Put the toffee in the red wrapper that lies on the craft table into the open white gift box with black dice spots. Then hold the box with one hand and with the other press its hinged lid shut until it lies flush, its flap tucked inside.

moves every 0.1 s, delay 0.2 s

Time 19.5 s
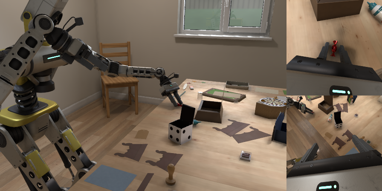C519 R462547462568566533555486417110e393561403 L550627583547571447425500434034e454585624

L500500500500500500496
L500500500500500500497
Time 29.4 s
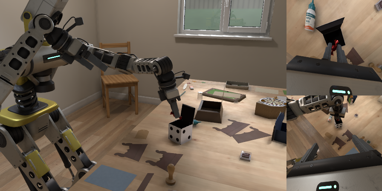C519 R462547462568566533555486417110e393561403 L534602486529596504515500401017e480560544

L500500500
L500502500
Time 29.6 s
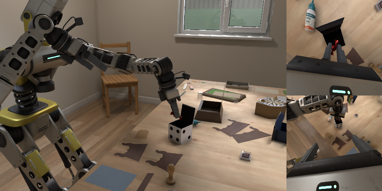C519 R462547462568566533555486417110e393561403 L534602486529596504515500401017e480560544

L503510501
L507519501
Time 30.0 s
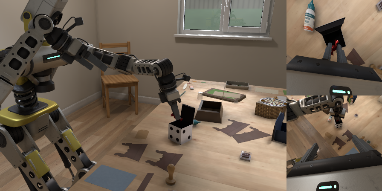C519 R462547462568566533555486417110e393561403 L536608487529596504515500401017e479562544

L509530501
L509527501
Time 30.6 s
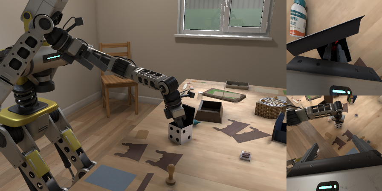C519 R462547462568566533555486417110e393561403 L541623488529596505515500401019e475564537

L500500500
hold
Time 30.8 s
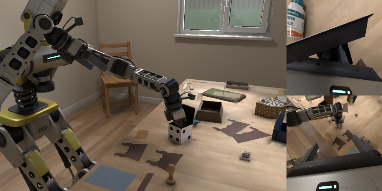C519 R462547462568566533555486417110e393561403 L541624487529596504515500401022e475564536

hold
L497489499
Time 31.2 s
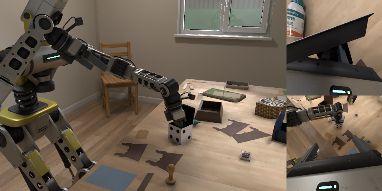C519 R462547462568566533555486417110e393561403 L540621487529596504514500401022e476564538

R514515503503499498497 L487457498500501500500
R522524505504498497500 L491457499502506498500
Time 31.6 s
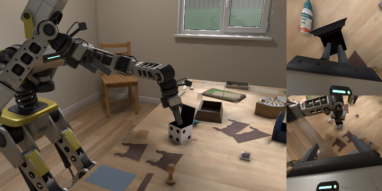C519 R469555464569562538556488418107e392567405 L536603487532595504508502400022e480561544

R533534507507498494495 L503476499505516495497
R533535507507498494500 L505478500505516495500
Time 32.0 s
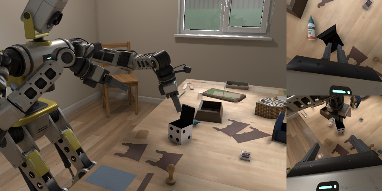C519 R484570467572552546558492419102e392579410 L538592487540592502484509402019e482556548

R533535507506498495496 L514489509505516494500e504500513
R533535506506498495500 L520494513505516494500
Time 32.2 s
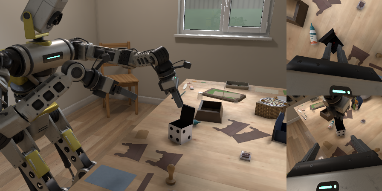C519 R491578468573547549559493419098e393585413 L540589488545590500472514405019e483555550

R533535507507498495497 L523498517505517494500
R533535507507498494500 L525500519505517494500
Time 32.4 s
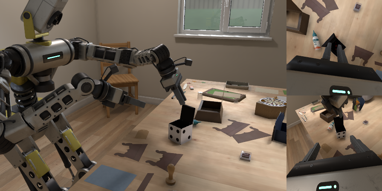C519 R498586470574542553560495420095e395589417 L545588491549587498461519410019e484555553

R533535507506498494500 L525500518504517494500
R533535506506498495500 L525499518505516494500
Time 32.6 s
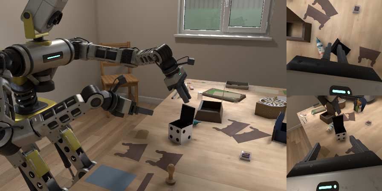C519 R504592471574538555561496421095e397593422 L549588494551586495453523415019e485555558

R533534506507498495496 L523500517505516494500
R531532506506499495500 L519504513504516495500
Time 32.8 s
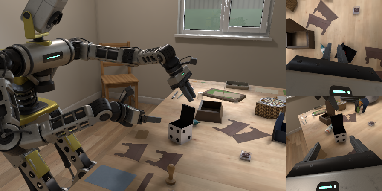C519 R511600472574532558562497422095e401596427 L554588498554584492444529422019e486555562

R529529505505499495500 L513510510504515495500
R522522504504499496500 L507512505504511496500
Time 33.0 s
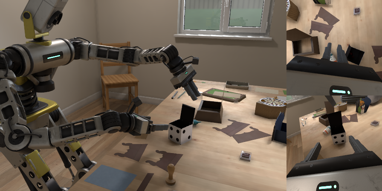C519 R519609474575526561564499423091e405599434 L559589502556581487434534433019e487556566

R514514503503499498500 L502511501502507497500
R507506501 L500506499501504498500
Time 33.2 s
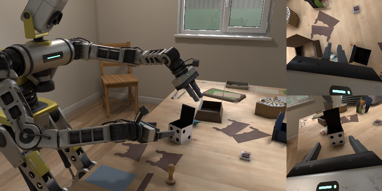C519 R523612475575523562564499423091e410600440 L560591503558580485431538438019e487557569

L500502500
R501499499
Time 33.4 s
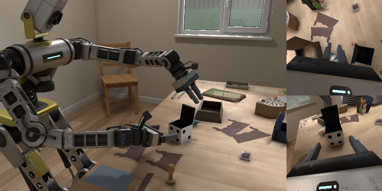C519 R525614475574521563565500424091e411599443 L560593503558580484430539441019e487559570

hold
hold
hold
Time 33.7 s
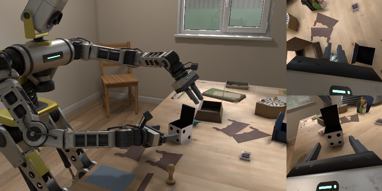C519 R525614475575521563565500424091e412599443 L560593503558580484430539441019e487559570

R505502505500500500497
R510504509500500500496
R514506512
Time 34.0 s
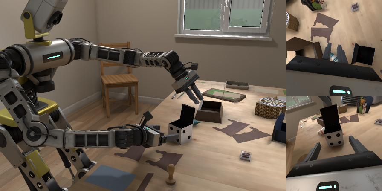C519 R526614476575521563565500424090e413599443 L560593503558580484430539441019e487559570

R515507511500500500497
R515506512
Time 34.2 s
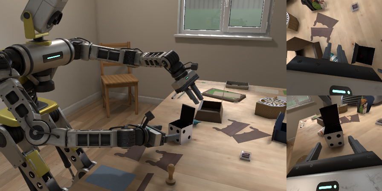C519 R529616478575521563565500424087e416598446 L560593503558580484430539441019e487559570

R514506512
R513505510
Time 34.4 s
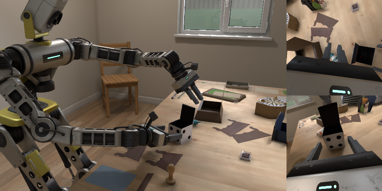C519 R532617481574521563565500424084e420596450 L560593503558580484430539441019e487559570

R510504508
R505503505
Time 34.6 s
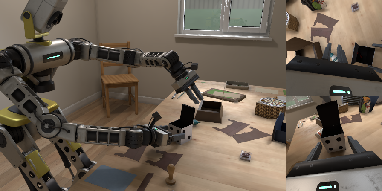C519 R535618483574521563565500424084e423593453 L560593503558580484430539441019e487559570

R502501502500500500497
hold
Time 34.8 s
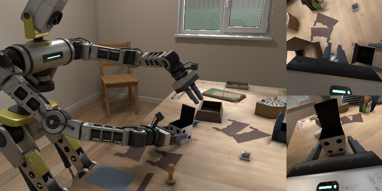C519 R536619485574521563565500424084e425592455 L560593503558580484430539441019e487559570

R500500500500500500496
R499500500500500500497
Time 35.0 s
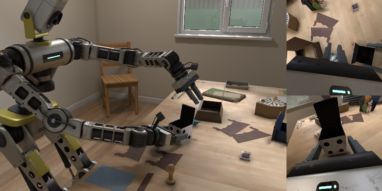C519 R536619485574521563565500424081e425592455 L560593503558580484430539441019e487559570

hold
R500501500500500500497
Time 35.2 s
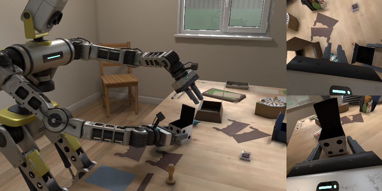C519 R536619485574521563565500424078e425592455 L560593503558580484430539441019e487559570

hold
R500500500500500500497
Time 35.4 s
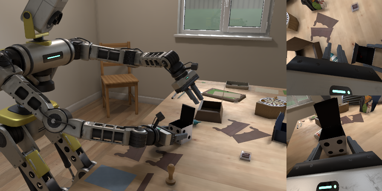C519 R536619485574521563565500424075e425592455 L560593503558580484430539441019e487559570

hold
R500500500500500500497
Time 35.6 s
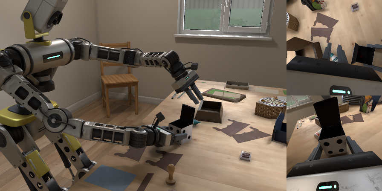C519 R536619485574521563565500424072e425592455 L560593503558580484430539441019e487559570

hold
R500500500500500500497
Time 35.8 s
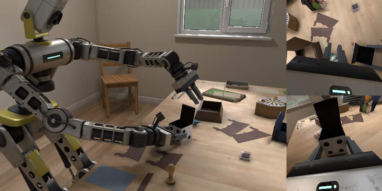C519 R536619485574521563565500424069e425592455 L560593503558580484430539441019e487559570

hold
hold
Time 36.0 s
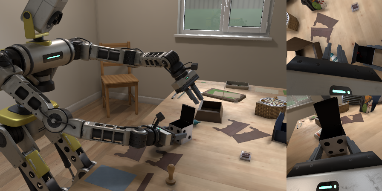C519 R536619485574521563565500424068e425592455 L560593503558580484430539441019e487559570

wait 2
L495509496500500500497
L490517492500499500500
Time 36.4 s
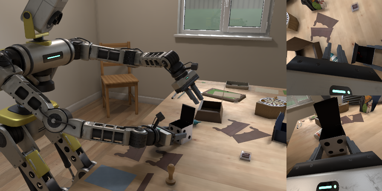C519 R536619485574521563565500424068e425592455 L560593503558580484430539441019e487559570

L484514486500499500497
L479504482
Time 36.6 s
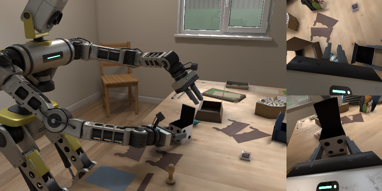C519 R536619485574521563565500424068e425592455 L558596501558580484430539440016e486560569

L476499480500500500497
L476498479
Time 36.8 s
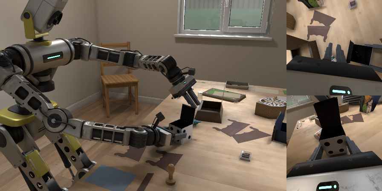C519 R536619485574521563565500424068e425592455 L554597497558580484430539440014e486561568

L476503479
L476508480
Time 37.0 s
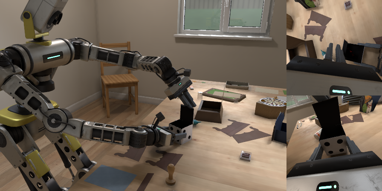C519 R536619485574521563565500424068e425592455 L548597492559579484430539440011e486562566

L477512480
L479512481
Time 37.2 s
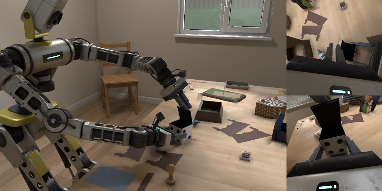C519 R536619485574521563565500424068e425592455 L544598489559579484430539440011e485563564

L483511485
L487510489
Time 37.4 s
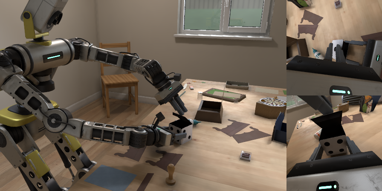C519 R536619485574521563565500424068e425592455 L538601484559580484430539440011e484564561

L492510493
L496510497
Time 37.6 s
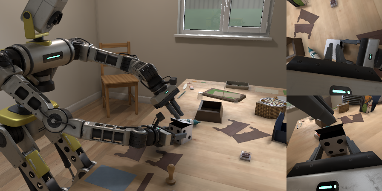C519 R536619485574521563565500424068e425592455 L535604481559579484430539440011e484565559

L502507502
L506504505
